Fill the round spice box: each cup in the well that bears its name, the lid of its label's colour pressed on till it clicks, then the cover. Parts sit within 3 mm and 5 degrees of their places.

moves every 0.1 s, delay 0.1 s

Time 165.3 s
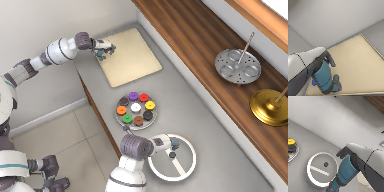C557 R522771355500600500592500539119t521486652i530630654m506630655e465767246 L443815541505600504428507431018t524469633i525415635m509446593e317808505

L479510567501491500500
L479512568501492500500
L480515567501492500500
L480518564501491500500
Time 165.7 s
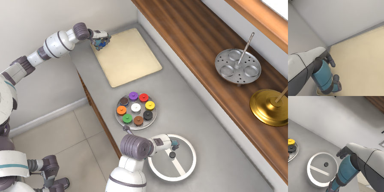C557 R522771355500600500592500539119t521486652i530630654m506630655e465766246 L434819568504600505437506423018t524469633i525415635m509446593e313805507

L484519551501492500500
L489520537501493500500
L495518520501495500500
L498514508
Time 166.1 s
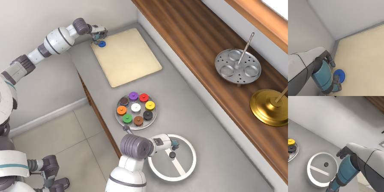C557 R522771355500600500592500539119t521486652i530630654m506630655e465766246 L427827588504600505445506416018t524469633i525415635m509446593e314803508

L500510501502499500500
L501506499
L501503499e498499500
L501501499500500500500
